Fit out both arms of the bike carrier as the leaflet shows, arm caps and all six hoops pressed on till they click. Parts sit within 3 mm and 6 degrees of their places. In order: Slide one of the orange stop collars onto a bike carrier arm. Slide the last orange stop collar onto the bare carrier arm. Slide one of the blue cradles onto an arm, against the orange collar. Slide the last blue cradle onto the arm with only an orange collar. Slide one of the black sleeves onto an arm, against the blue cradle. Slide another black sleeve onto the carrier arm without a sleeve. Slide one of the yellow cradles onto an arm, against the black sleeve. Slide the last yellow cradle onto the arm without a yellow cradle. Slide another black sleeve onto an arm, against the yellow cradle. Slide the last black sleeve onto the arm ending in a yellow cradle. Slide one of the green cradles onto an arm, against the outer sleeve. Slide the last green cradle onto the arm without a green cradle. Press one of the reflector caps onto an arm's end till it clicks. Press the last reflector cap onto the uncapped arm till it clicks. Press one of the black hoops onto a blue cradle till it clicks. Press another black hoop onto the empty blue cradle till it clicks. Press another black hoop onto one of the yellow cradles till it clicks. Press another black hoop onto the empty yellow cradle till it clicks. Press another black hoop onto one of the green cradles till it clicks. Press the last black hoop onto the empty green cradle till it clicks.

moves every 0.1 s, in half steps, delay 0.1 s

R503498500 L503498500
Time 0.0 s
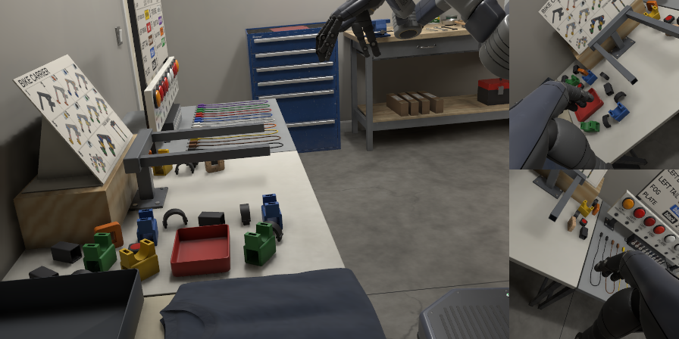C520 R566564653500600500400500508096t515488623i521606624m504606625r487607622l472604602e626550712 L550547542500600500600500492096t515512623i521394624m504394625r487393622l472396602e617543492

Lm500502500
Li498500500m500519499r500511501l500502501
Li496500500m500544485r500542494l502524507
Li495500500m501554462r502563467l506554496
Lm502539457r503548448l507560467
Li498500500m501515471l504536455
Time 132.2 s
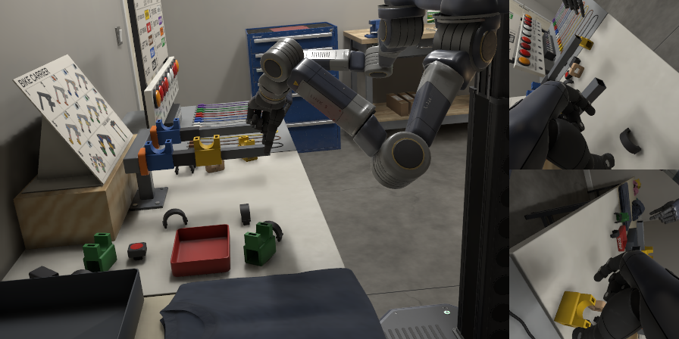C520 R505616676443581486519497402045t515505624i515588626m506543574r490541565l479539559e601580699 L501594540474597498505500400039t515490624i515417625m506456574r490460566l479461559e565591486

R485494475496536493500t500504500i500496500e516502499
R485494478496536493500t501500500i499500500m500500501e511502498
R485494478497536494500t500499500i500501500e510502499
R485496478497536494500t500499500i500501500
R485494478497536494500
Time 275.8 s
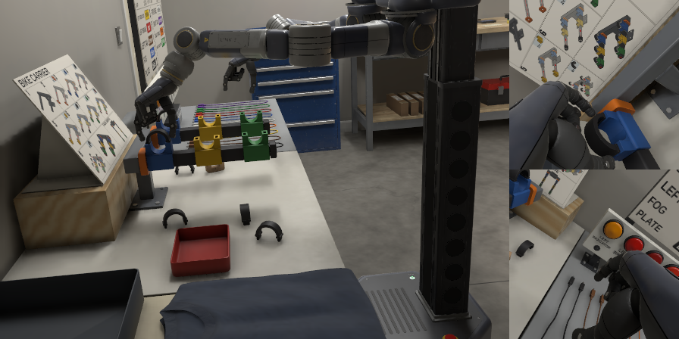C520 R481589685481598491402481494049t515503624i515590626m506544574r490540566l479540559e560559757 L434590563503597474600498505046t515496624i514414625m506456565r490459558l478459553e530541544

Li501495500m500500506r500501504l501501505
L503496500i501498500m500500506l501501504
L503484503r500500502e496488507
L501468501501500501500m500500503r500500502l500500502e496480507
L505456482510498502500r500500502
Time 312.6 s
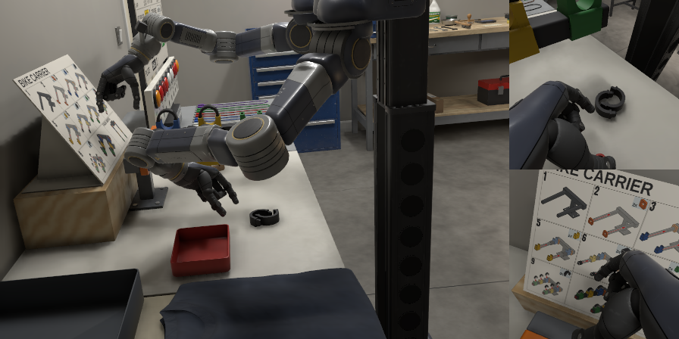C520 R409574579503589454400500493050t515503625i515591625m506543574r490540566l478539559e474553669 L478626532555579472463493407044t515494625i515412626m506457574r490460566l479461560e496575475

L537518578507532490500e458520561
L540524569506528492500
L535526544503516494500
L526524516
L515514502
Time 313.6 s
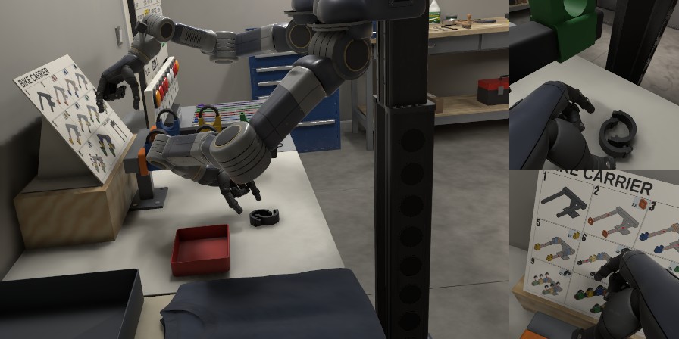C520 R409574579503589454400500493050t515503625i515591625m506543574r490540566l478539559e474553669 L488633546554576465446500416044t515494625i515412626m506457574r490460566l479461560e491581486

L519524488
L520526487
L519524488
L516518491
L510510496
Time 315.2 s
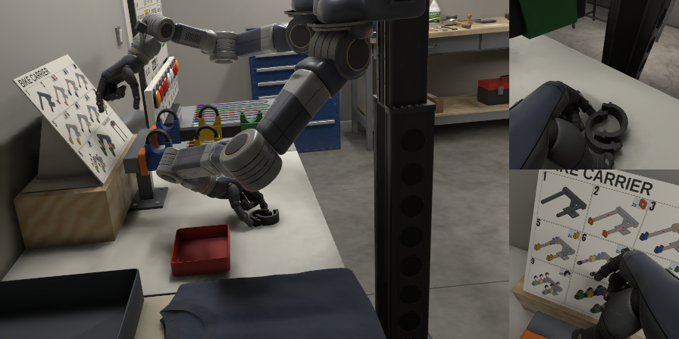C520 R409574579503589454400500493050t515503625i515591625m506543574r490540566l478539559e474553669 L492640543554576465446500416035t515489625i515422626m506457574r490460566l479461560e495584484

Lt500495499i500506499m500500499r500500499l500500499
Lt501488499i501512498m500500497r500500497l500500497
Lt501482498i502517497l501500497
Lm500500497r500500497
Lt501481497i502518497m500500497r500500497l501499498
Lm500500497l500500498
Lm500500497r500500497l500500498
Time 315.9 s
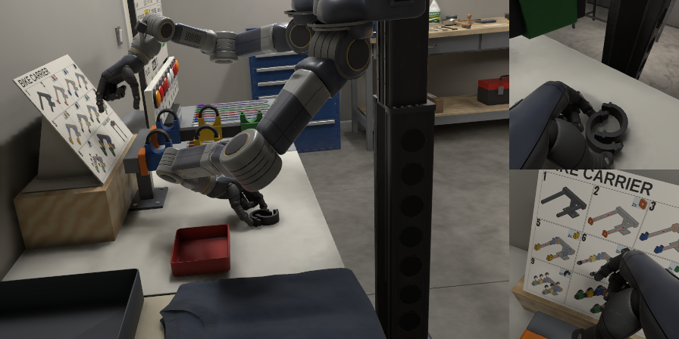C520 R409574579503589454400500493050t515503625i515591625m506543574r490540566l478539559e474553669 L492640543554576465446500416032t515487624i515423625m507456569r491460561l479460555e495584484

Lm500500497l500500498
Lm500500497r499500497l500499498
hold
Lm500500497r500499498l500499498
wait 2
Lm500499499r500499499l500499499
L501500499
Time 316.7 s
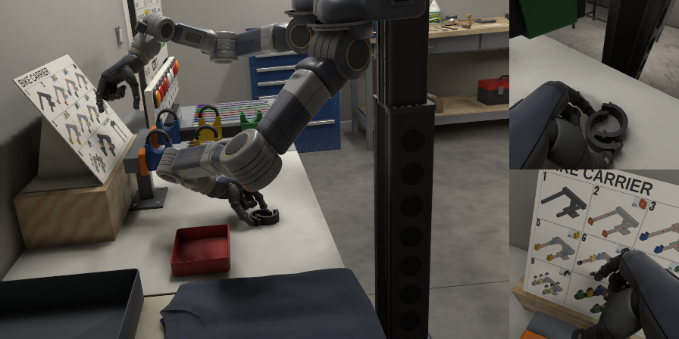C520 R409574579503589454400500493050t515503625i515591625m506543574r490540566l478539559e474553669 L492640543554576465446500416032t515487624i515423625m507456563r490459557l478459551e495584484

hold
L503500497r499499499
hold
hold
hold
L503486500
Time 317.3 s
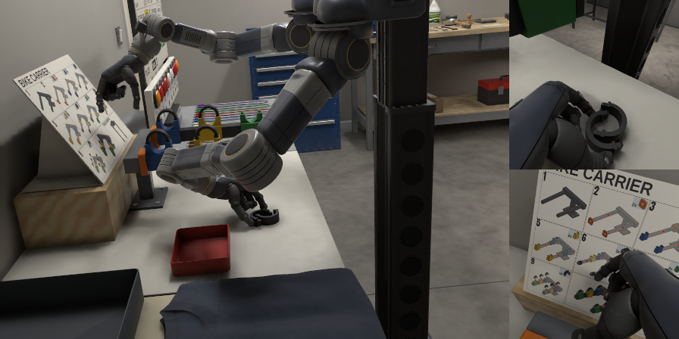C520 R409574579503589454400500493050t515503625i515591625m506543574r490540566l478539559e474553669 L492640543554576465446500416032t515487624i515423625m507455563r490458556l478458551e495584484

L503468497
L506450492
L515436484e498462469
L531430466e505440449
L547428454e518430437
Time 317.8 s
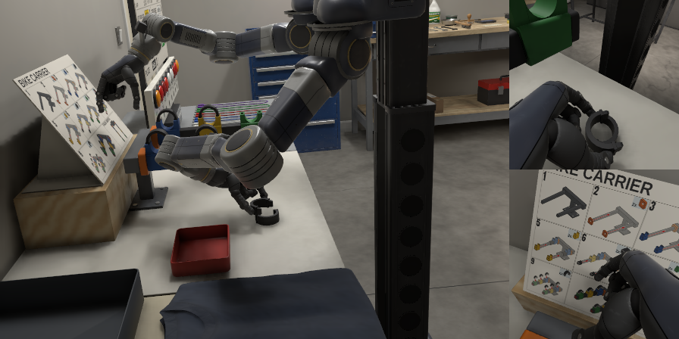C520 R409574579503589454400500493050t515503625i515591625m506543574r490540566l478539559e474553669 L495628540554577465446499416032t515487624i515423625m507455563r490457556l478458551e496576476

L565428464501500499500e530442442
L578432487e534466457
L583434510e526482473
L581436525e512490489
L575438539e494492500
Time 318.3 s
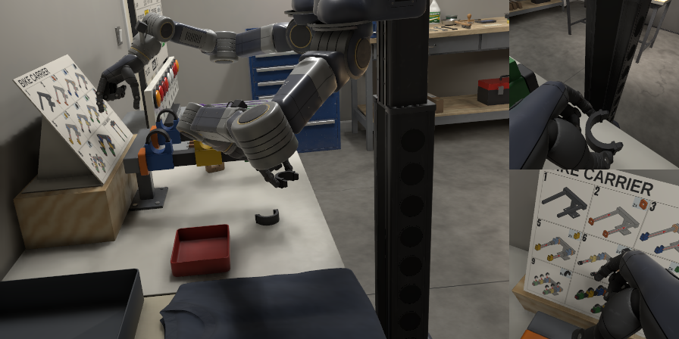C520 R409574579503589454400500493050t515503625i515591625m506543574r490540566l478539559e474553669 L514609536553577465445500416032t515487624i515423625m507455563r490457556l478458551e503566465

L568444546e481494512
L551458537
L533474524
L517488512
hold
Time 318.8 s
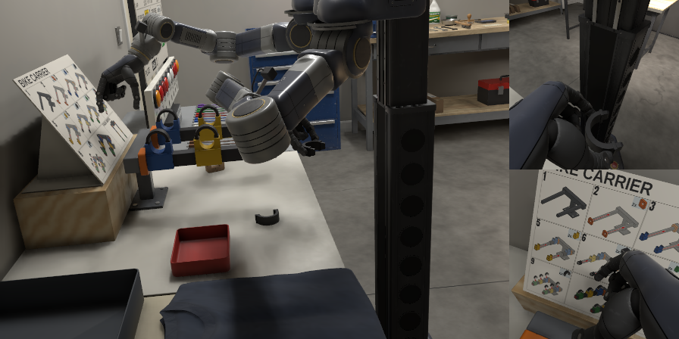C520 R409574579503589454400500493050t515503625i515591625m506543574r490540566l478539559e474553669 L527598544554577465445500416032t515487624i515423625m507455563r490457556l478458551e499565468

hold
hold
B498498500
B492493500
B484486500
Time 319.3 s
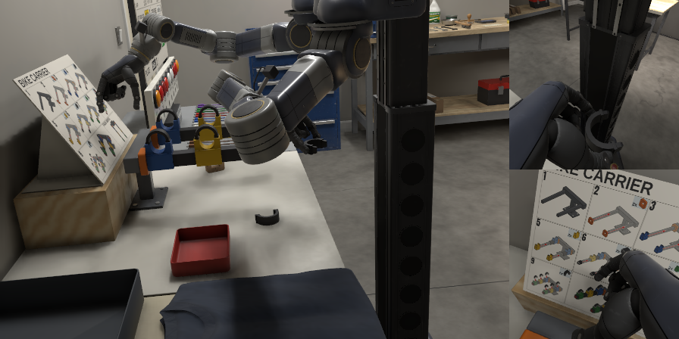C520 R410574580503589454400500493050t515503625i515591625m506543574r490540566l478539559e475553670 L528598545554576465445501416032t515487624i515423625m507455563r490457556l478458551e501565469

B476479499
B469473499
B463467499
L503498503 B458462499
B454459499
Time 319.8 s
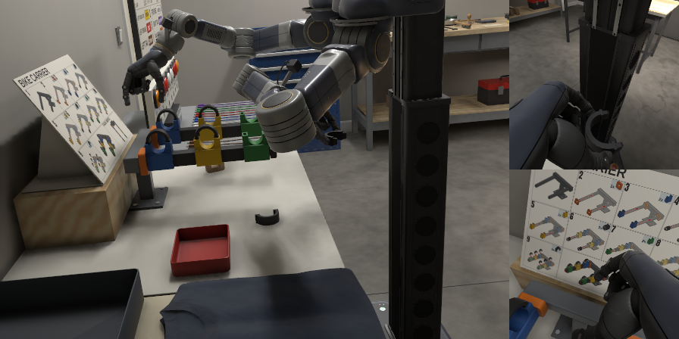C520 R427574598503589454400500494050t515503625i515591625m506543574r490540566l478539559e492553688 L545598563554577465445500416032t515487624i515423625m507455563r490457556l478458551e517565486

R501500501 B452458499
Lt500483498r500499500 B451457499
B452457499
B454459499
B457462499
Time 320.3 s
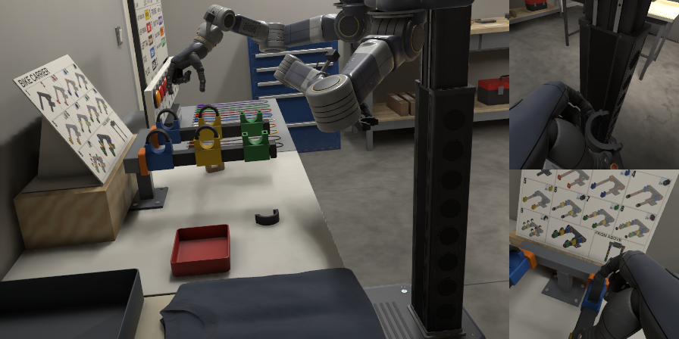C520 R452574624502589454400500494050t515503625i515591625m506543574r490540566l478539559e517553713 L570598588554577465445500417033t514487624i515424625m507455563r490457556l478458551e541565511

B461466499
B467471499
B474477500
B482484500
B490491500
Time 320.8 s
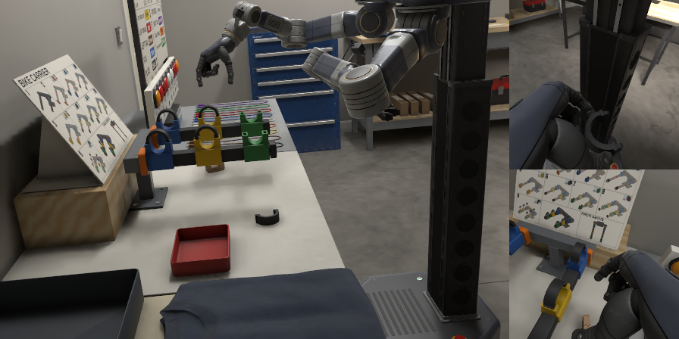C520 R468573640502589454400499494050t515503625i515591625m506543574r490540566l478539559e533553728 L586598604554577464445500417033t514487624i515424625m507455563r490457556l478458551e557565527

hold
hold
hold
hold
hold
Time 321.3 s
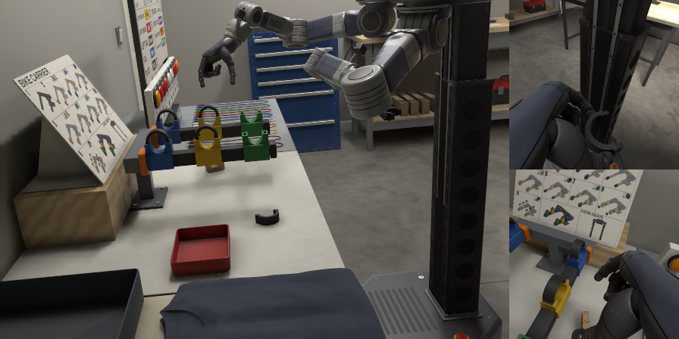C520 R468574640503589454400500494050t515503625i515591625m506543574r490540566l478539559e534553729 L586598604554576465445500417033t514487624i515424625m507455563r490457556l478458551e558565528

hold
hold
hold
hold
hold
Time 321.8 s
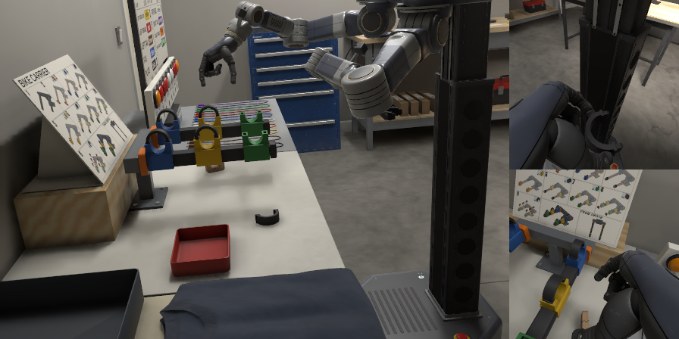C520 R468574640502589454400500494050t515503625i515591625m506543574r490540566l478539559e534553729 L586598605554577465445500417033t514487624i515424625m507455563r490457556l478458551e558565528

L494496497498496504500
L482494492494492508500t502482498
L468490486491486514500
L458486482489480521500
L453484479488476522500
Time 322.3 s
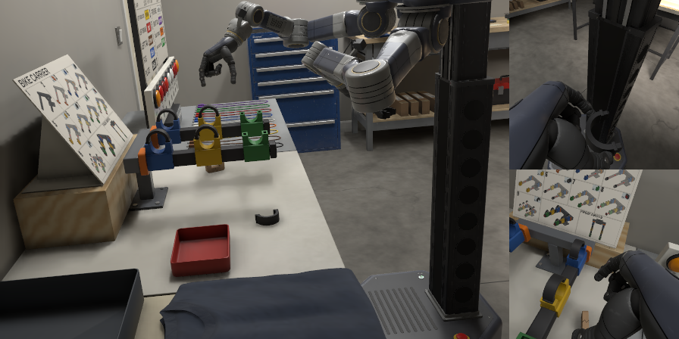C520 R468574640502589454400500494050t515503625i515591625m506543574r490540566l478539559e534553729 L579596602549580466454490412033t515487624i515424625m507455563r490457556l478458551e560560524

L453484479486476524500
L455486481486476524500
L457486483486476524500
L458486482486476524500
L458488482485476525500e515454486
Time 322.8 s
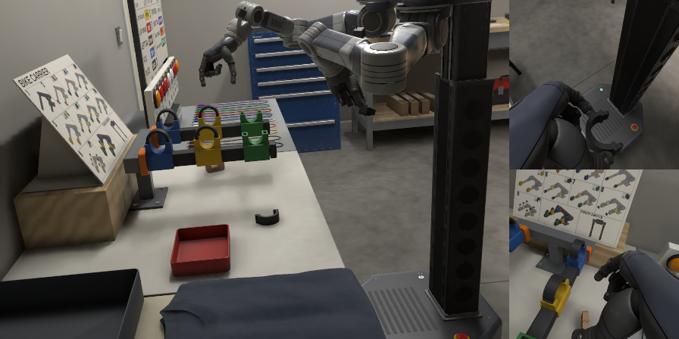C520 R468574640502589454400500494050t515503625i515591625m506543574r490540566l478539559e534553729 L566592596539585466481471406033t515487624i515424625m507455563r490457556l478458551e566550519

L460488483486476524500
L461486484486476524500
L461486484486476524500
L462488486485476522500
L462488486486476524500
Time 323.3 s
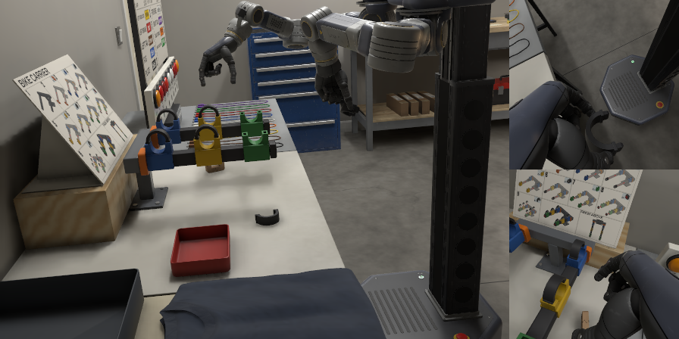C520 R468574640502589454400500494050t515503625i515591625m506543574r490540566l478539559e534554729 L554589592528588462510457410033t515487624i515424625m507455563r490457556l478458551e569540517

L461490484485476525500
L464490485485476525500
L464488485486476524500e497492503
L462488486486476524500e491496505
L462490486486478524500e490492507
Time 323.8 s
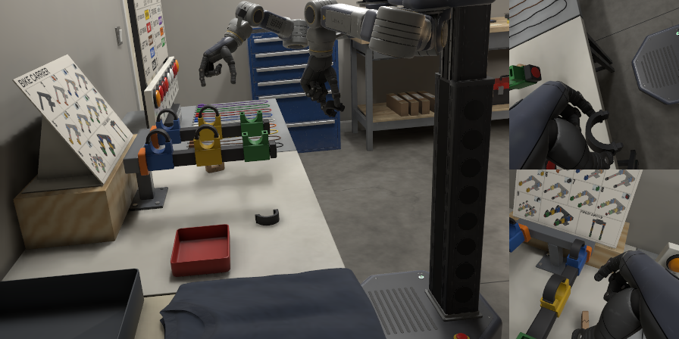C520 R468574640502589454400500494050t515503625i515591625m506543574r490540566l478539559e534554729 L542586587518588455541452422033t515487624i515424625m507455563r490457556l478458551e570534517

L462488486485478525500e486494508
L464488487485476525500e483500505
L464490487486476524500e480498511
L462490486486476524500e477500513
L461490484485476525500e474504513
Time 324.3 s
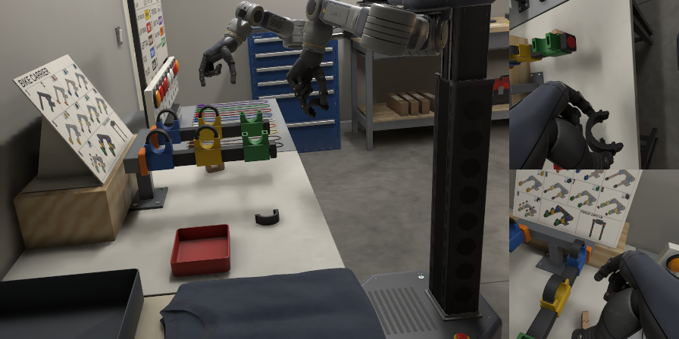C520 R468574640502589454400500494050t515503625i515591625m506543574r490540566l478539559e534554729 L531583583510584447567455441033t515487624i515424625m507455563r490457556l478458551e565533519

L461490484485476525500e474500516
L461490484486476524500
L461488484486476524500e475492518
L459488486485476525500e473492517
L459492486485476525500
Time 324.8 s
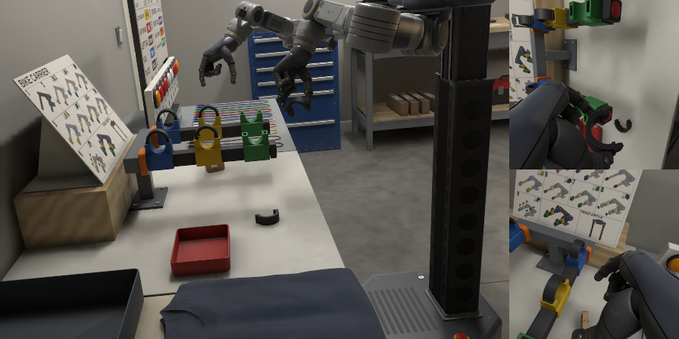C520 R468574640502589454400500494050t515503625i515591625m506543574r490540566l478539559e534554729 L519580578505578438587467464033t515487624i515424625m507455563r490457556l478458551e559532524

L457490486486476524500
L455490484486476524500
L454490483485476525500
L453492481485478525500e475482529
L451496480486478524500e476474533
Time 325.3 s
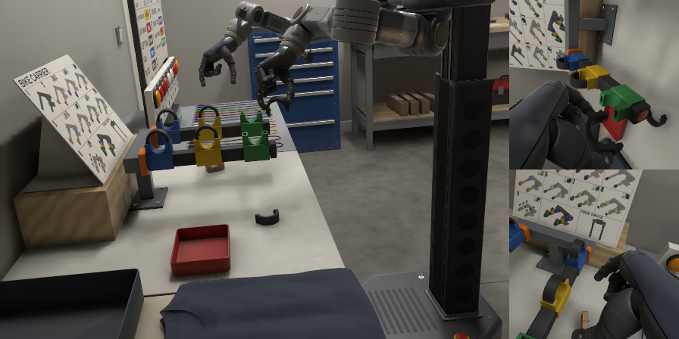C520 R468574640502589454400500494050t515503625i515591625m506543574r490540566l478539559e534554729 L506578572503570429598485490033t515487624i515424625m507455563r490457556l478458551e552528531

L450500481486476524500e472484534
L454512483488480522500e471506530
L461526484491484517500e474520525
L475534491e481522515
L490532495497498503500e488518508
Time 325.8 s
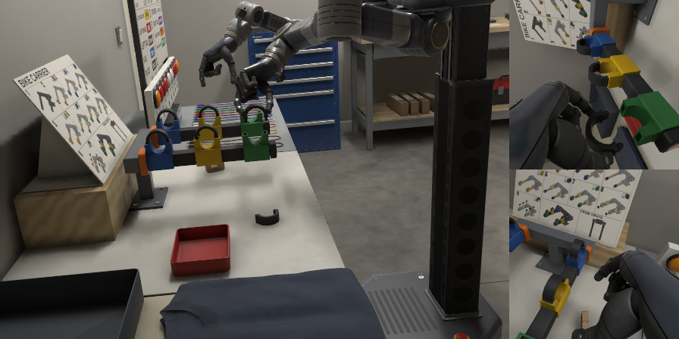C520 R468574640502589454400500494050t515503625i515591625m506543574r490540566l478539559e534554729 L494583568505564423600500507033t515487624i515424625m507455563r490457556l478458551e545528538

L499518499
hold
L503500500
hold
hold
L506502500503502500500
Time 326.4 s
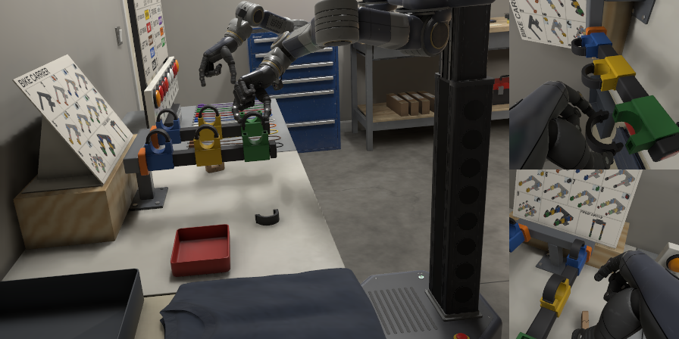C520 R468574640502589454400500494050t515503625i515591625m506543574r490540566l478539559e534554729 L493585568505563423600501507033t515487624i515424625m507455563r490457556l478458551e544530539

L506504500
L504508499
L503512500
L503512500
L501510501
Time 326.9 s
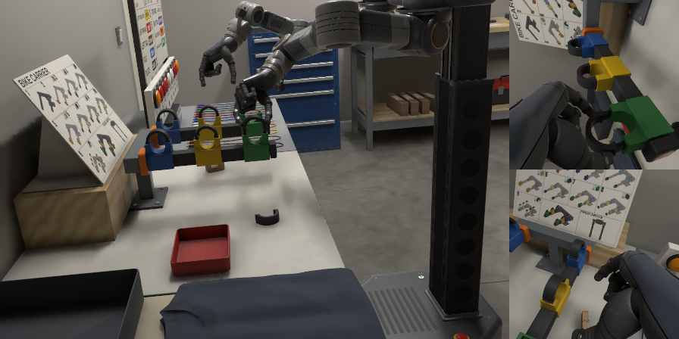C520 R468574640502589454400500494050t515503625i515591625m506543574r490540566l478539559e534554729 L494588568504564424600501506033t515487624i515424625m507455563r490457556l478458551e544531538

L501508501
L503506500
L503504500
hold
hold
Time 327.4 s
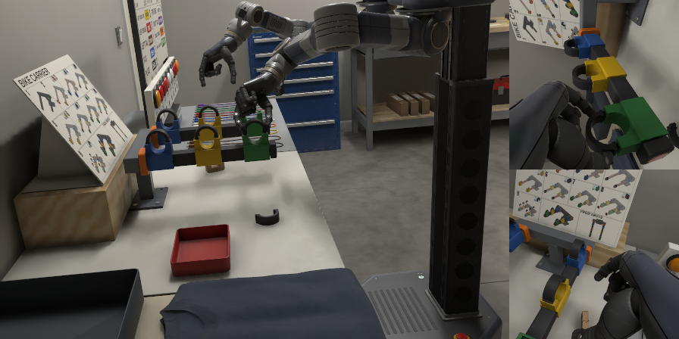C520 R468574640502589454400500494050t515503625i515591625m506543574r490540566l478539559e534554729 L494590568504564424600501506033t515487624i515424625m507455563r490457556l478458551e544532538

hold
L503508500t501473495i503526494
L503518500t502469493i504530492
L503524500t503467493i504531491
L503530497t506468493
L503532497t507468493
